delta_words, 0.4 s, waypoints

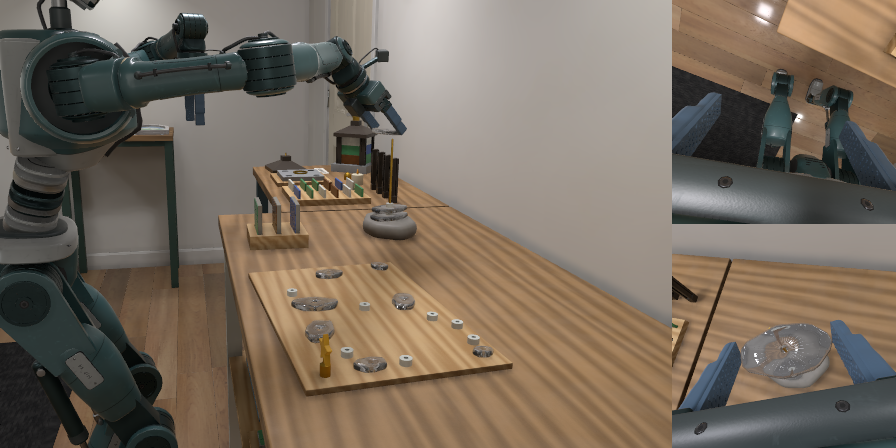R 115 136 1397, 57 71 40, 58 0 -81, 83. L -336 136 1520, 0 100 0, 40 0 -92, 110. Base. Camera 387, 0 25 97, 100 -2 0

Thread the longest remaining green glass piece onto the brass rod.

R right 15 down 9 away 27 cw 1 close 13 L right 0 tipaway 0 B500500500
